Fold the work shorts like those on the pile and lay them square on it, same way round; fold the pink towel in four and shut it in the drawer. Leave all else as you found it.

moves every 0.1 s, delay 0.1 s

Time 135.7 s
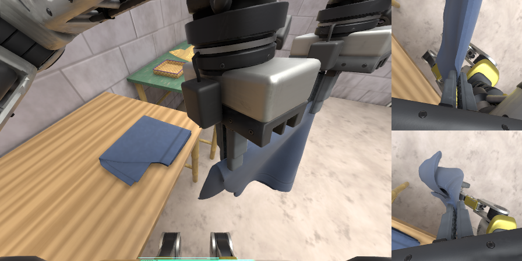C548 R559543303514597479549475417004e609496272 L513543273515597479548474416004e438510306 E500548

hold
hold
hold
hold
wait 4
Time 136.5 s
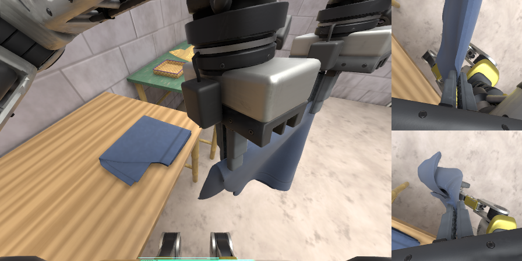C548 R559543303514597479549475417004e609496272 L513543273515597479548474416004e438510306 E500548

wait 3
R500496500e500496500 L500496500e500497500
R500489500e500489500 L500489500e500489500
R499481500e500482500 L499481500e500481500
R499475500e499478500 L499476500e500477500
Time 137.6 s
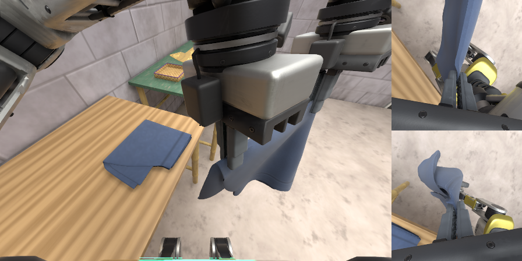C548 R559543303514597479549474417004e609496272 L513542274515597479549474416004e438510306 E500548

hold
L499500500
hold
hold
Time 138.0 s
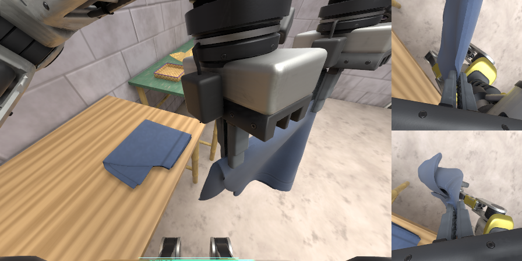C548 R559542303514597479549475417004e609496272 L513542274515597479548474416004e438509306 E500548

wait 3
B494500500
B480500500
R500498499 B464500500
B454500500
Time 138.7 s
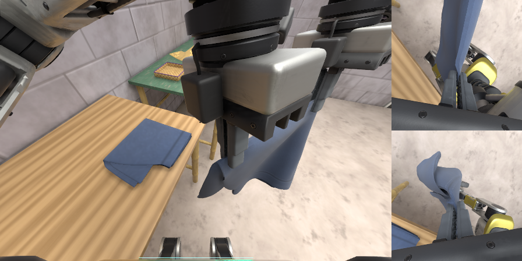C548 R559542303514597478549474417004e609496271 L513542274515596478548474417004e439509305 E500548

L500499497 B454500500
B464500500
B481500500
B496500502
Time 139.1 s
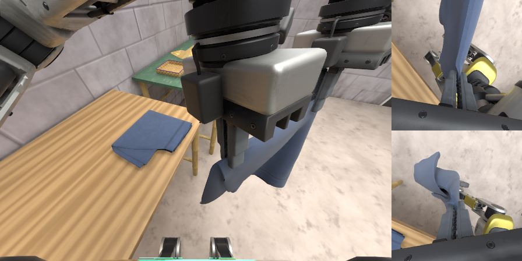C548 R559542303514597479549475416004e609496273 L513541274515597479548474416004e439510307 E500548

B502500507
B502500513
B501500520
B500500526
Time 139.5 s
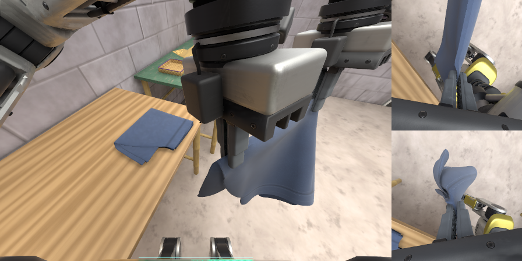C548 R559542303514597479549474417004e609496272 L513541274515597479549474416004e438509306 E500548

B500500532
B499500538
R499499500 B499500544
B500500549
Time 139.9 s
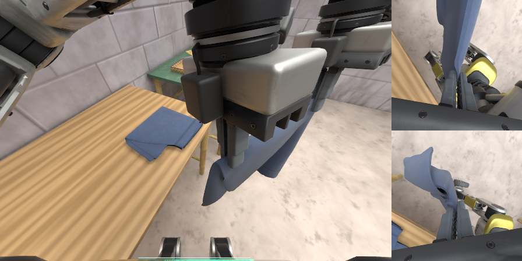C548 R559542303514597479549474417004e609496272 L513541274515597479548474416004e438509306 E500548

L499500500 B500500554
B500500559
B500500563
B500500568
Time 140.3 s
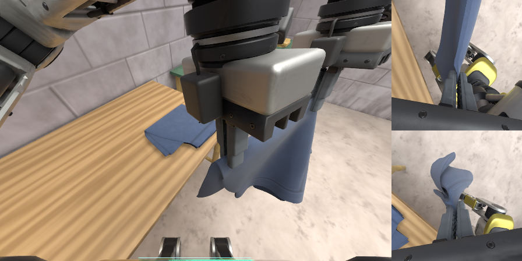C548 R559542303514597479549474417004e609496272 L513542274515597479548474416004e438510306 E500548

B500500572
B500500575
R499499500 B500500578
L500499500500499500500 B500500581
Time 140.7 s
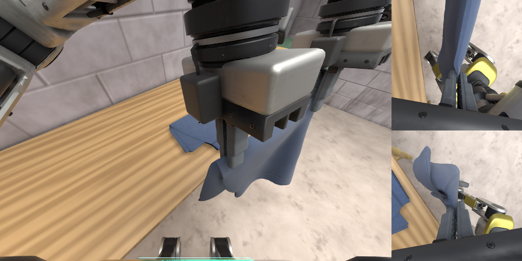C548 R559542303514597479549474416004e609496272 L513542274515597479548474416004e438510306 E500548

B500500583
B500500584
R500500500500499500500 L499500499 B500500586
B500500587
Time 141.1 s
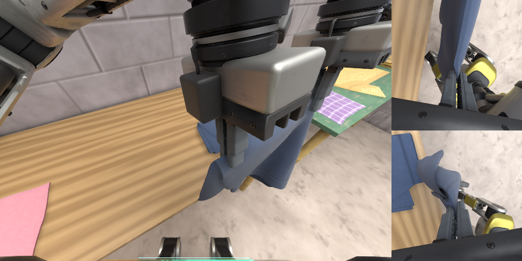C548 R559542303514597479549474416004e609496272 L513541274515597479549474417004e438509306 E500548

B500500587
L500500500 B500500587
B500500586
B500500585
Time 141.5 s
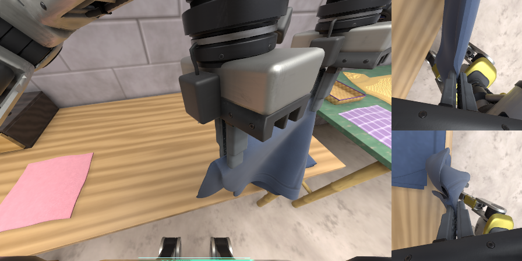C548 R559542304515597479549474417004e609496273 L512541274515597479549474417004e438509306 E500548

B500500584
B500500582
B500500579
B500500576
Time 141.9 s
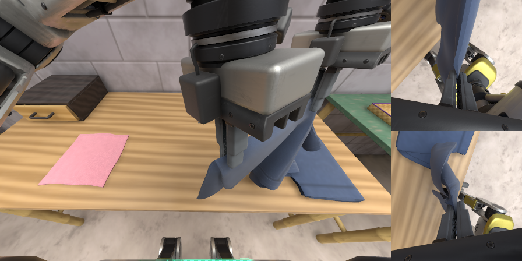C548 R559542304515597479549474417004e609496273 L512541274515597479549474417004e438510306 E500548

B500500573
B500500569
B500500565
B500500561
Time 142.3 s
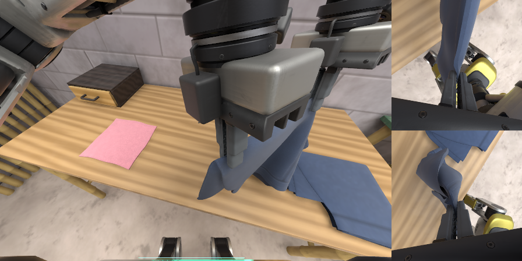C548 R559542304515597479549474417004e609496273 L512541274515597479549474417004e438510306 E500548

B500500556
B500500551
R501499499 B500500545
B500500540
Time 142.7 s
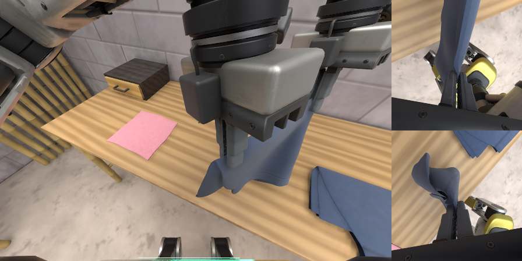C548 R559542304515597479549474417004e609496273 L512541274515597479549474417004e438510306 E500548

B500500534
B500500528
B500500522
B500500516
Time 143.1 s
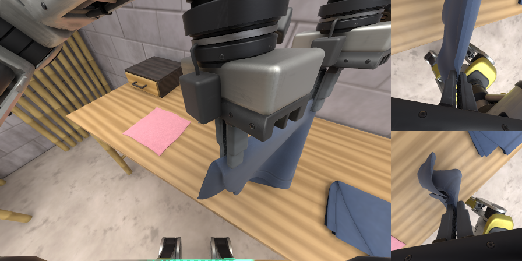C548 R559542303515597479549474417004e609496272 L512541274515597479549474417004e438510306 E500548

R501500500500501500500 L501500499500501500500 B500500509
hold
hold
hold
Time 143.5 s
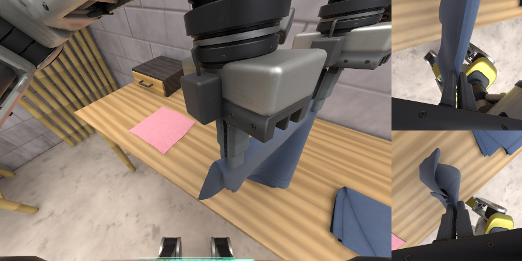C548 R559542303514597479548474416004e609496272 L513542273515597479548474416004e439510306 E500548

hold
R500500500
hold
hold
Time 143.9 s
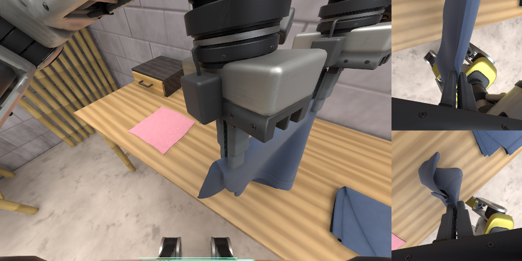C548 R559542303514597479548474416004e609496272 L513542273515597479548474416004e439510306 E500548

hold
hold
hold
hold
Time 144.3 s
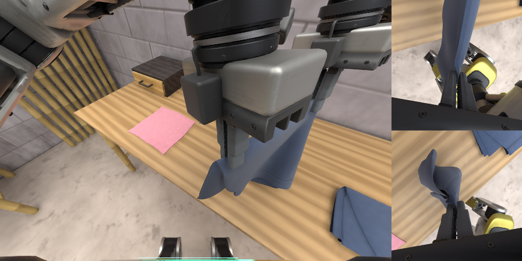C548 R559542303514597479548474416004e609496272 L513542273515597479548474416004e439510306 E500548

hold
hold
hold
hold
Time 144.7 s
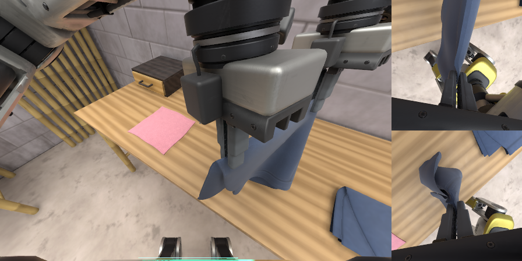C548 R559542303514597479548474416004e609496272 L513542273515597479548474416004e439510306 E500548

hold
hold
hold
hold
